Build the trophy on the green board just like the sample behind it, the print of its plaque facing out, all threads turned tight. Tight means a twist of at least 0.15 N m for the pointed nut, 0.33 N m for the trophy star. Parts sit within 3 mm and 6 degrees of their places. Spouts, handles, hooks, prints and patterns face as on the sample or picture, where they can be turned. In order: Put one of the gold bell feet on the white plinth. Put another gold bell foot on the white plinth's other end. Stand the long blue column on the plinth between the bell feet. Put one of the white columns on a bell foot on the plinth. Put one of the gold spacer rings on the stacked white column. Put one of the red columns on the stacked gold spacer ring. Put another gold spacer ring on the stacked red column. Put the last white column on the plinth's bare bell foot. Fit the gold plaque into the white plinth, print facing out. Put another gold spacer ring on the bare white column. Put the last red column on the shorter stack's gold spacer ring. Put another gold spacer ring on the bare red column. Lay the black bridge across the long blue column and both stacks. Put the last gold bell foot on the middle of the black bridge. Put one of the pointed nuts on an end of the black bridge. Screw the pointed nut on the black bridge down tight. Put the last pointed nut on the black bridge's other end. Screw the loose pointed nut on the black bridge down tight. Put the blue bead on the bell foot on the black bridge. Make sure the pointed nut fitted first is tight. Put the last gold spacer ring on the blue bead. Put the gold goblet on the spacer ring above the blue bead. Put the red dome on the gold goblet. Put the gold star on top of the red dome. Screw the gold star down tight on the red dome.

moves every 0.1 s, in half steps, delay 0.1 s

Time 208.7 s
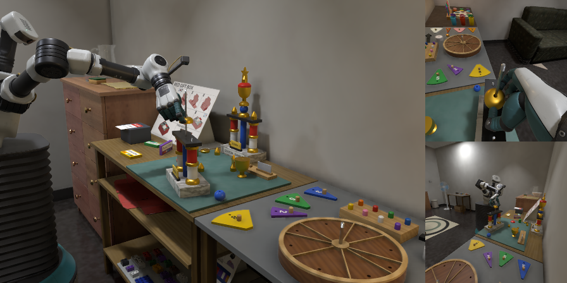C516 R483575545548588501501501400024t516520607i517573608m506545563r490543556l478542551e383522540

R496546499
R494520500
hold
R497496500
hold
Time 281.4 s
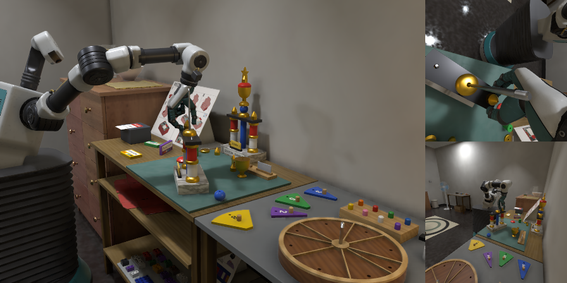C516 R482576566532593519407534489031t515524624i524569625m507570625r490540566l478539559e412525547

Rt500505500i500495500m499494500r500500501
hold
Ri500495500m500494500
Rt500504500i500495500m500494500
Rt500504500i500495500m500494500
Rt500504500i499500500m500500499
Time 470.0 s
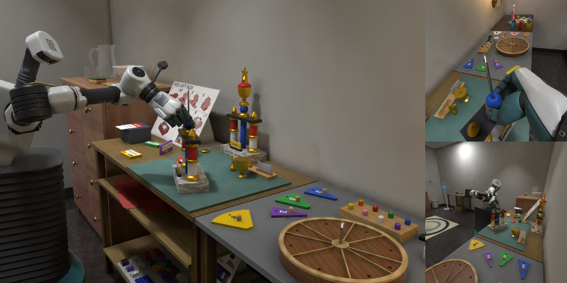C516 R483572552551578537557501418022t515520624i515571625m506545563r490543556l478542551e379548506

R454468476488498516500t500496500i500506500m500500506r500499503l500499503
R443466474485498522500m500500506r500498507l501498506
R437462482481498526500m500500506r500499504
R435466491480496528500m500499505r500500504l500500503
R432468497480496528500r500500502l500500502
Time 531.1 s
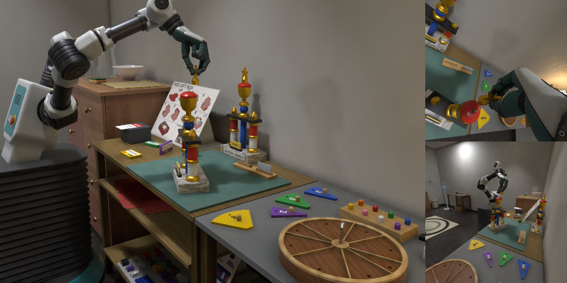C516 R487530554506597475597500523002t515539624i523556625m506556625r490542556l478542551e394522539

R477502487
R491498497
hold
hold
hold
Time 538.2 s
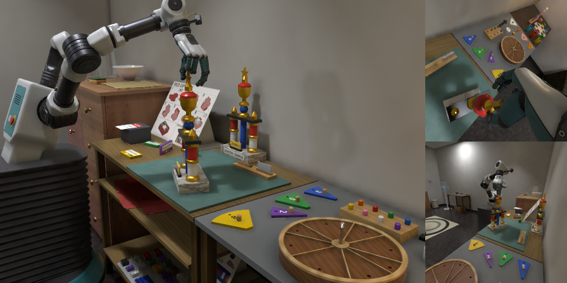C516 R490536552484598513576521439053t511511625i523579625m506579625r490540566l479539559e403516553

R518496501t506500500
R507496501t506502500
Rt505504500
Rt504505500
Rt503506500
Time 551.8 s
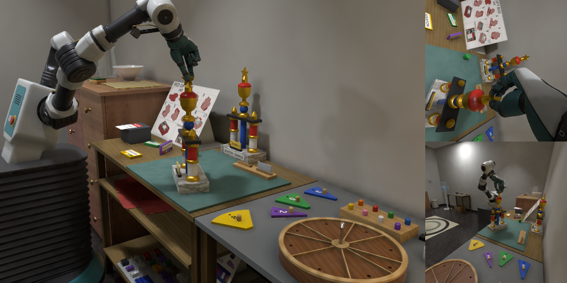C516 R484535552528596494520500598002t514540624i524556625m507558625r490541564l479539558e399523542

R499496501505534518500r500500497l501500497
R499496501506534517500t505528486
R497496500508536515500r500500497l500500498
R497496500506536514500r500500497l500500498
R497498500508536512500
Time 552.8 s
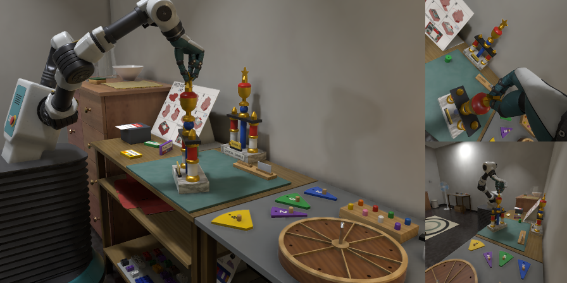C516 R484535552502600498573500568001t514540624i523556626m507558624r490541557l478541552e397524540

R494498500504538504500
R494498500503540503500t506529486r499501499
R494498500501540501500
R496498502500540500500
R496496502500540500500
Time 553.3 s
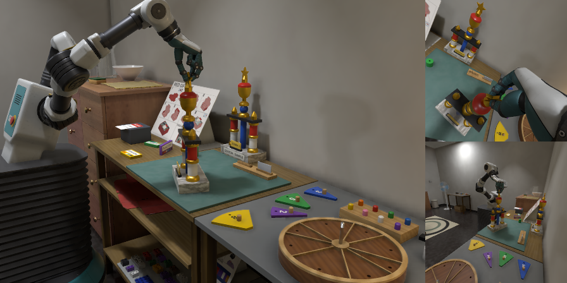C516 R484535552500600500591500541001t514540624i523556626m507558624r490543556l478541551e395530534

R496496502500540500500
R494498500500540500500
R494498500501540501500
R494498500501540501500
R496498502501540501500
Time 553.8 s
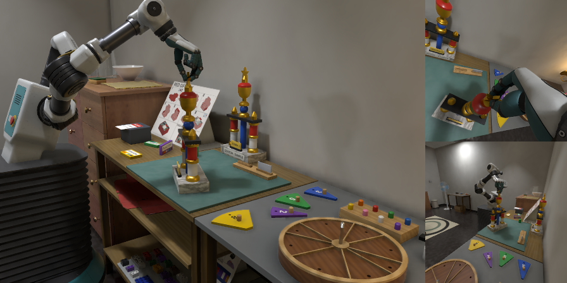C516 R484535552500600500600500508001t514540624i523556626m507558624r490543556l478541551e395532532

R496496502500530500500
hold
hold
R494498500501502501500
R494498500501512501500t508537478i496480490m498482490
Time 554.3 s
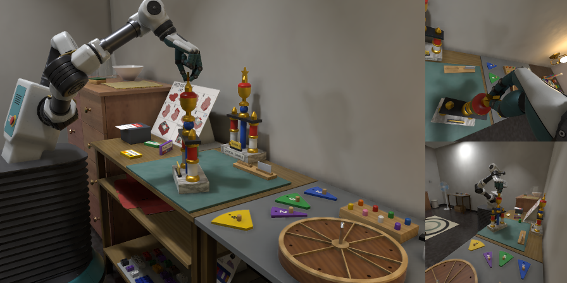C516 R484535552500600499600500495001t514540624i523556626m507558624r490543556l478541551e395532533

R494498500501522501500t508539477i496478490m498480490
R496498502501532499500t508540476i495479490
R497498500501536499500i493481491m500481491
R497500500500538500500t508540475i495479490m500482491
R497500500501538501500
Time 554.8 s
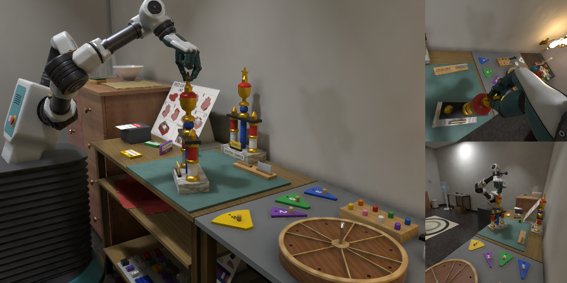C516 R484535552501600500596499473001t514540624i524555626m506557624r490543556l478541551e395531533

R496500502501538501500m498481490
R496500499501538501500t508539476i496477489m497480489
R496500499500538500500
R496500499500538500500
R497500500501538501500i494480490m499481490
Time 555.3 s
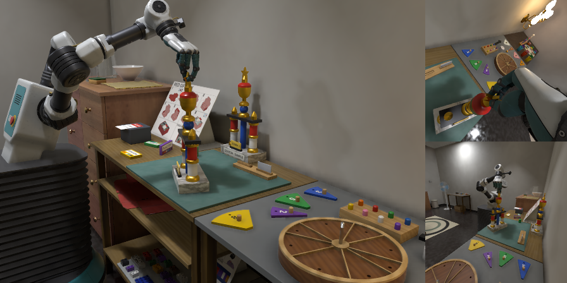C516 R484535552501600499581499441001t515540624i526555626m506557624r490543556l478541551e396525539

R497500500503538500500
R497500500503538500500
R496500499503536497500
R496500499501524499500
hold
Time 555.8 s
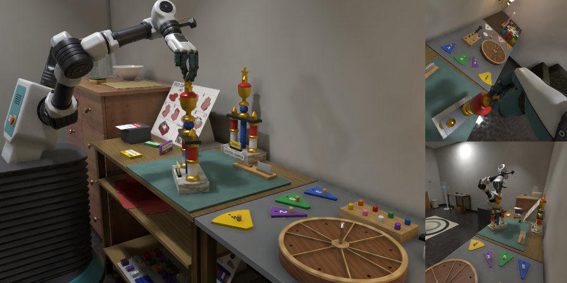C516 R484535553501600500561499421001t515540624i525555626m505557624r490543556l478541551e397520544

hold
R496500499504510496500
R496500499507522493500i494479490m500482491
R494500497508530488500
R493500499509532487500
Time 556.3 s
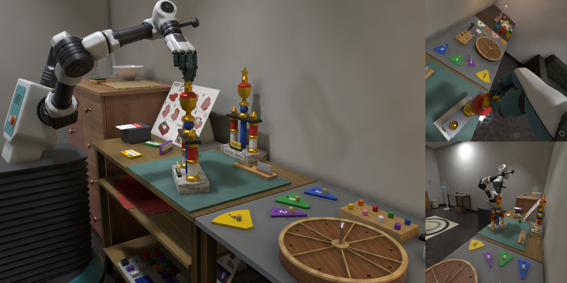C516 R484535553505600502551499414001t515540624i522556626m506556624r490543556l478541551e397519545

R491500497509532484500i496476488m499483491
R494500497509532484500
R493500499508534483500
R494500500507534484500t505540475i494478489
R494500500502536486500
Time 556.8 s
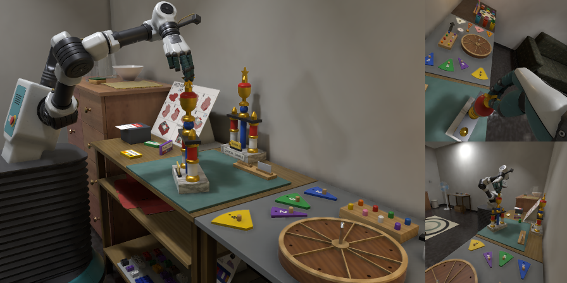C516 R484535552519598505525500403001t516539624i525555626m509556623r490543556l478541551e397519544

R494500500502536489500
R496500502503536491500i494480490m496483491
R497500500503534494500
R497500500500524497500
R497500500t507540475i496477488m500486494
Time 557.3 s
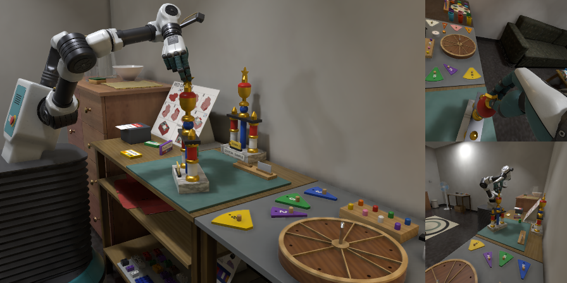C516 R484535553526597499498500400001t515540624i521556626m504555623r490543556l478541551e399516550

hold
Ri496476488m502488495
R496498499501500499500i494478489
hold
Rt501522490i497489495m499493497
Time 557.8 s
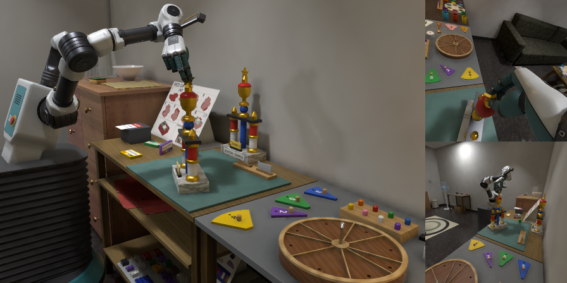C516 R484535553526597499497500400001t517539624i524556626m507555623r490543556l478541551e399516550

R499500499t499500500i501500500m497499500
Rt500498500i501502500m497501500
R497500500t500496500i501504500m498504500
R497498500t499490500i500512500m499512501r500499502l500499501
R497494500t499489499i499510499m501513501r501497503l501498505
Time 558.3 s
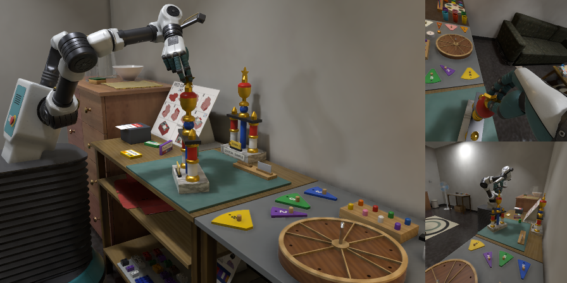C516 R484536552526597499497500400012t517533624i526561626m504560624r490542556l478541551e399516550

R497484500500494500500t499493500i498506500m502506501r500498506l500499504
R501468499500484503500t499498500r500499504
R504456498499472504500r500500503l501500504
R506450497499464507500r500500502l501499504
R504454498499460507500t500501500r500500502l501499504
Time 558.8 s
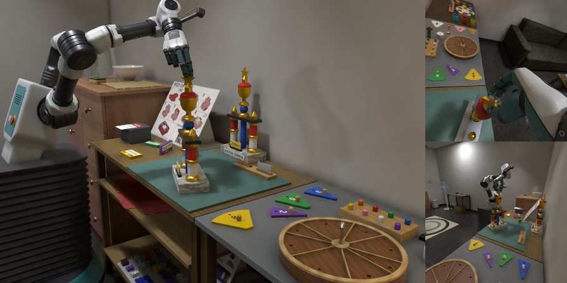C516 R485529552523597503513500401024t515527624i524567626m506566625r490540562l479539557e397513552

R504458498499460507500r500500502l500500502
R501464501497460506500r500500502
R501468501497460506500r500500502
R500470503497460506500
R500474503497460506500
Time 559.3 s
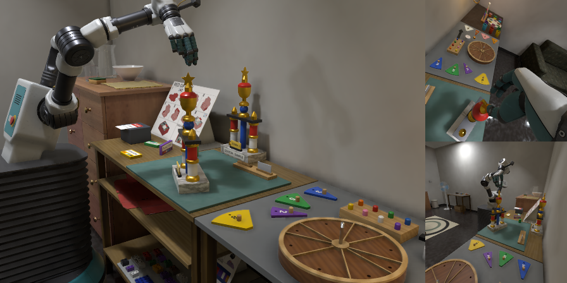C516 R486521552515599508545500411024t515527624i524567626m506566625r490540565l478539559e395511553

R500478503496460504500
R500480503496460504500
R499482501495460506500
R497482503493460504500
R497484503493460504500
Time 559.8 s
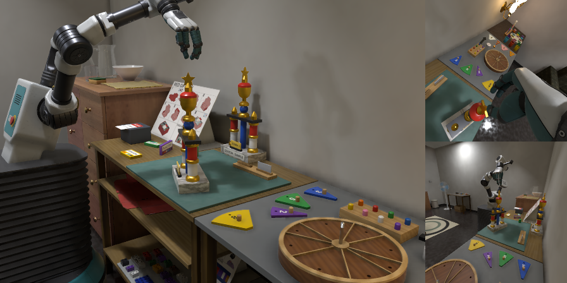C516 R486517553507599507572500431024t515527624i524567626m506566625r490540566l478539560e394510554

R499486501494460503500
R497488500494460503500
R497490500494460503500
R497490500494460503500
R496492502493460502500
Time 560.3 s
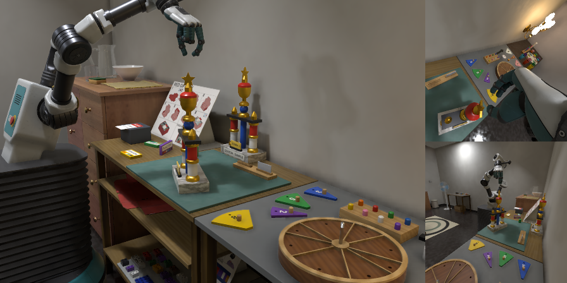C516 R486515553502600504591500459024t515527624i524567626m506566625r490540566l478539560e393510554

R496492502492460503500
R496494502493460502500
R497494500493460502500
R497496500492460500500
R496496502492460500500
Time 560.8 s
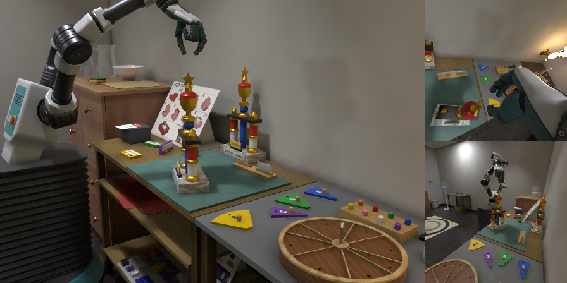C516 R486514552500600497600500492024t515527624i524567626m506566625r490540566l478539560e394510554

R494496503493460499500
R494498503493460499500
R496500502493460499500
R496500502491460497500
R496500502493460496500
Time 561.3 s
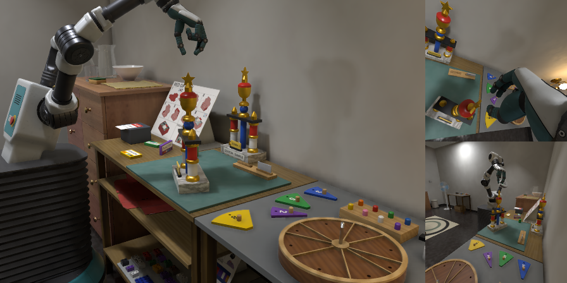C516 R486515553502600491596500526024t515527624i524567626m506566625r490540566l478539560e395510555

R493502502493460496500
R493504502494462497500
R493506502493460496500
R493508502493460496500
R494510500493460496500
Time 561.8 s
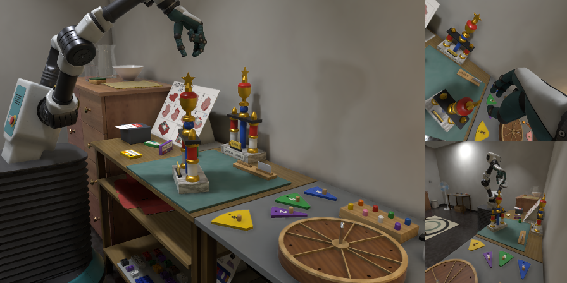C516 R486517553509599487582500557024t515527624i524567626m506566625r490540566l478539560e397511554

R494510500494460495500
R493512499494460495500
R491514497494460495500
R491516497497460494500
R493520499497460494500
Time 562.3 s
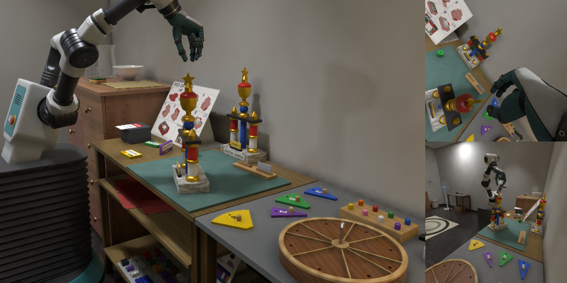C516 R486520552518597487558500581024t515527624i524567626m506566625r490540566l478539560e399513554

R492524500497462494500
R490528499496462493500
R490522499497468494500
R493512499
hold
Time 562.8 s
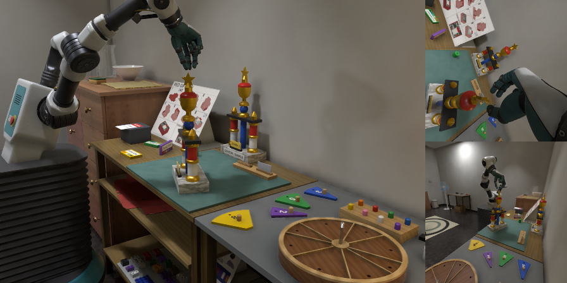C516 R485526552526596491534500594024t515527624i524567626m506566625r490540566l478539560e401516551

R494498503500500500500
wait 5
R496498502
hold
hold
R494498500
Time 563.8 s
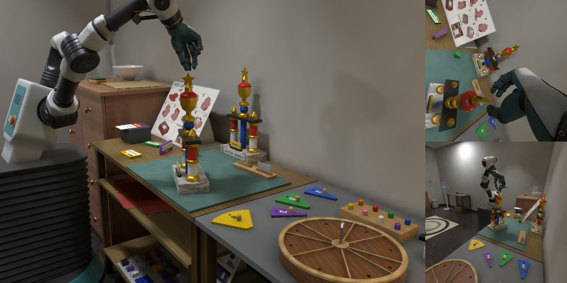C516 R485526552526596491534500594024t515527624i524567626m506566625r490540566l478539560e400516550

hold
R494500500500498500500
R493514502500484497500
R492530500498470493500
R490540499498466493500
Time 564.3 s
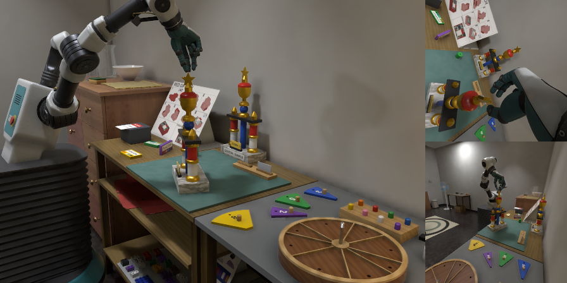C516 R485529552528596493525500597024t515527624i524567626m506566625r490540566l478539560e400518548

R490538499498470493500
R492522503500482497500
R494506503
hold
hold
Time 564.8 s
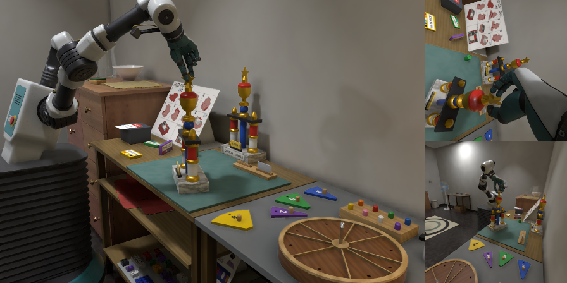C516 R484535552531595497511500599024t515527624i524567626m506566625r490540566l478539560e400522544

hold
Rt500505500i500493499m500496500
hold
Ri500494500
Rt500504500i500496500m500496500
Rt500504500i500496500
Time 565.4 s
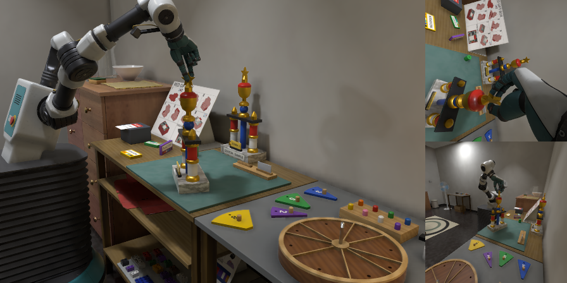C516 R484535552531595497511500599013t515532624i524559626m506561625r490540566l478539560e400522544

Rt500504500i500495500m500496501
Rt500504500i500499500m500496500
Rt499504500m500496500
Rt499504500m500499500
Rt500507497i499494498m500496498
Rt503522490i497486495m499488494r500501498l501500498
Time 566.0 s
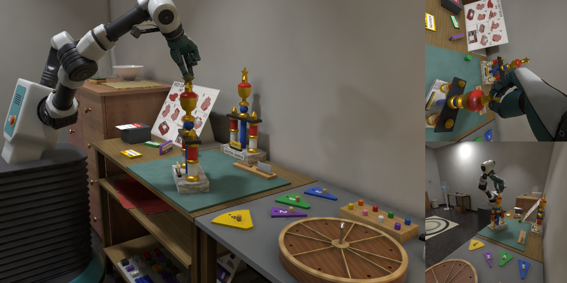C516 R484535552531595497511500599004t515538625i524557626m506558626r490540566l478539560e400522544

Rt505535480i495479491m499481489r500500497
Rt506539477i495478490m499479488l501500497
R494496500500502500500r500500497
R496498499499504501500t506539476r500500497l500500498
R496496499500506503500l500500498
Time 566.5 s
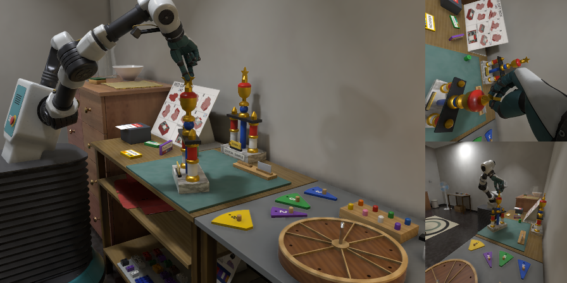C516 R484535552531595496512500599001t515540623i524555625m506556625r490540561l479539556e400522543

R497496500500506503500t507538477i494479489r500500497l500500498
R497496500500506503500
R496496502500510503500r500501497l500501498
R496498502502520507500
R497498500503528511500
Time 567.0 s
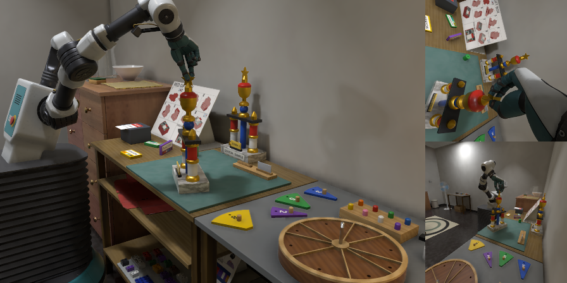C516 R484535552527596495520499598001t515539623i526554625m506556625r490541558l479540553e399522543

R497498500505534515500r500501499l500501498
R497498500503536517500
R497500500505536515500
R497500500506536514500r499501499l500501499
R497500500508536515500
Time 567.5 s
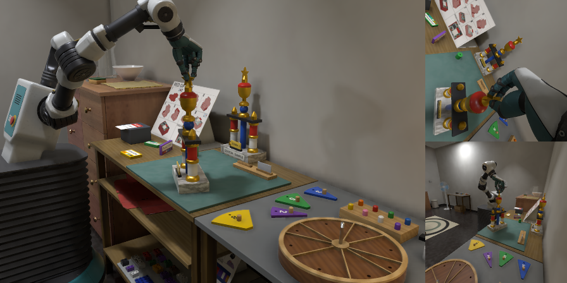C516 R484535552514599493548499588001t515539623i526554625m506556624r490542557l478541551e399523542

R496500499508538512500
R496500502503540508500
R494500500502540504500
R494500500500540503500
R494500500501540501500
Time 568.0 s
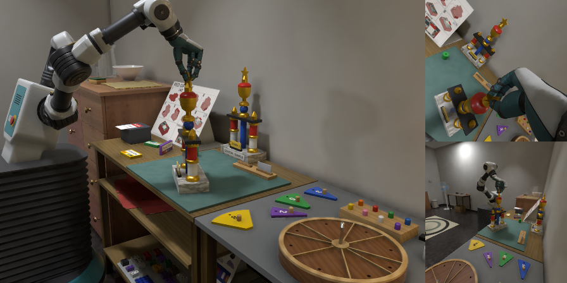C516 R484535552507600493573500568001t515539623i526555625m506556624r490542556l478542551e396526537

R496500502501540501500
R496500502501540501500t507539477i493478489m499481490r500501500
R496500502501540501500
R494500503501532501500
hold
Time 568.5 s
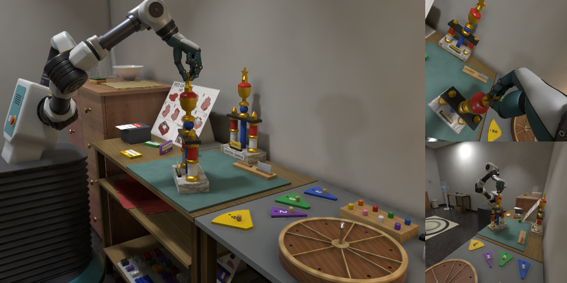C516 R484535552505600492591499542001t515540623i524555626m507556624r490543556l478542551e394531533

R496500502501506501500
hold
hold
R493500502501510501500
R493500502501522501500
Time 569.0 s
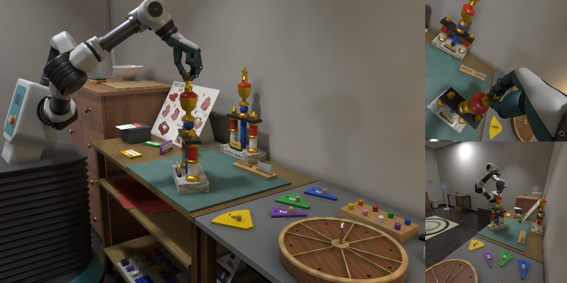C516 R484535552504600492593499537001t515540623i524555626m507556624r490543556l478542551e394531533

R496500502501532501500
R497500503503536503500
R497500503503538503500
R496500502501540501500
R496500502501538501500
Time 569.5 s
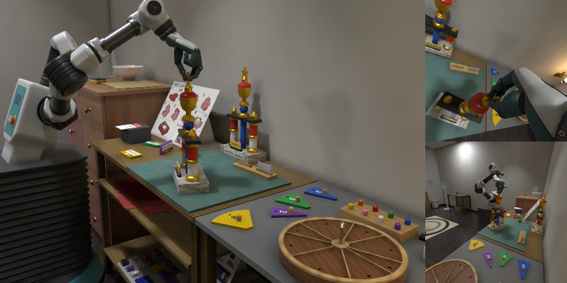C516 R484535552502600492599499512001t515540623i524555626m507556624r490543556l478542551e395532533

R496500502501538501500
R496500502501538501500
R496500502501538501500
R496500502501538501500
R496500502501540501500
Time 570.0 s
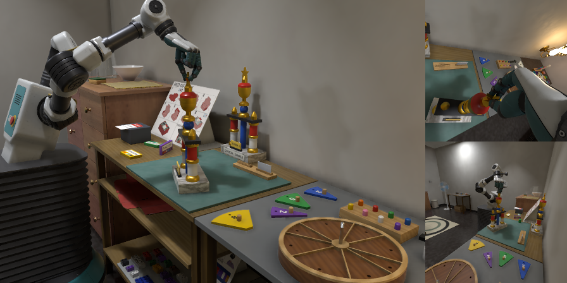C516 R484535552499600492597499477001t516540623i524555626m507556624r490543556l478542551e395528535

R494500500501540501500t507538477i494477488m498482491
R496500502501536501500
R496500502501524501500
hold
hold
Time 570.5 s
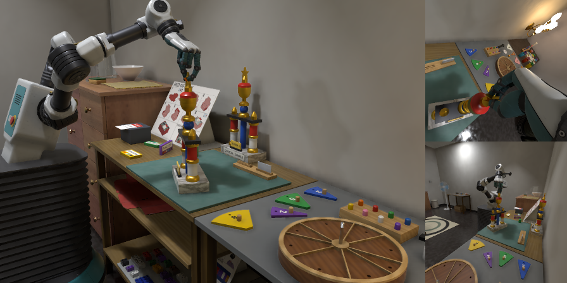C516 R484535552497600492589499455001t516539623i525555626m507556624r490543556l478542551e395524539

hold
R494500503503512500500
R496500502503524500500
R496500502503534500500
R496500502500538500500
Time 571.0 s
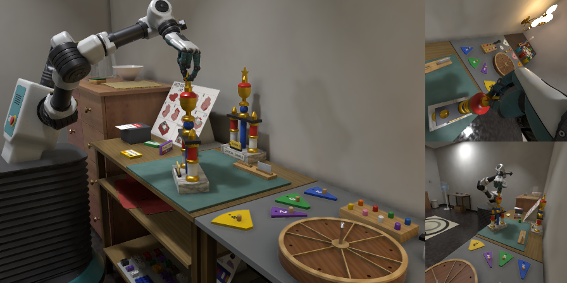C516 R484535552496600494583499444001t516539623i525555626m507556624r490543556l478542551e396522541

R496500502500540500500
R496500502503540500500
R496500502503540500500
R496500502503538500500
R496500502500538500500
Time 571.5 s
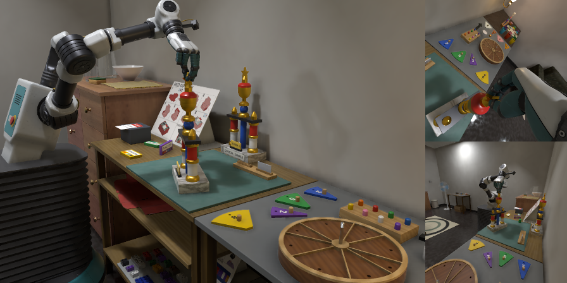C516 R484535552495600495560499420001t516539623i525555626m507556624r490543556l478542551e398516549

R496500502501540499500
R494500500504540496500
R494500500505538491500t508539477i493477487
R493500499507536487500
R493500499505536486500
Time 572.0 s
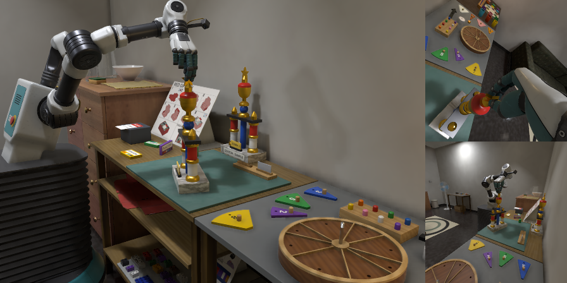C516 R484535552498600499532499405001t517539624i525555625m507556624r490543556l478542551e401514555

R493500499505534483500
R492500500504534481500
R492500500504536481500
R493500502504534481500
R494500500502522489500
